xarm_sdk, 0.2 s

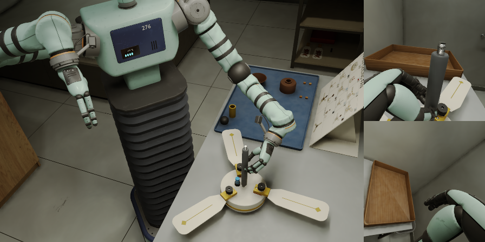R 471 -239 1410, 0 0 -100, 100 0 0, 81, tips 13 -10 103, 18 89 104, 3 90 105. L 492 204 983, -26 -72 -64, -94 34 0, 15, tips 12 -24 104, 16 -52 105, 4 -51 106. Base. Camera 1168 -222 1938, -71 22 -67, 38 92 -10
right.set_servo_cartesian([470.8, -239.4, 1410.4, 179.9, 0.0, 90.0])
right.set_gripper_position(850)
right.move_thumb(12.6, -10.4, 103.3)
right.move_index(17.8, 89.0, 104.3)
right.move_middle(3.4, 89.6, 105.3)
left.set_servo_cartesian([491.6, 203.8, 983.2, 179.8, -50.0, -110.0])
left.set_gripper_position(158)
left.move_thumb(11.9, -23.8, 104.1)
left.move_index(16.3, -52.0, 105.4)
left.move_middle(4.3, -50.9, 105.7)
base.move(0.0, 0.0, 0.0)

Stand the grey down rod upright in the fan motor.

right.set_servo_cartesian([470.6, -239.4, 1410.5, 180.0, 0.0, 90.0])
left.set_servo_cartesian([492.1, 202.9, 981.7, 180.5, -50.2, -110.5])
left.set_gripper_position(5)
left.move_thumb(14.6, -46.7, 95.4)
left.move_index(17.0, -35.9, 99.4)
left.move_middle(4.2, -43.7, 102.5)
base.move(0.1, -0.1, 0.0)
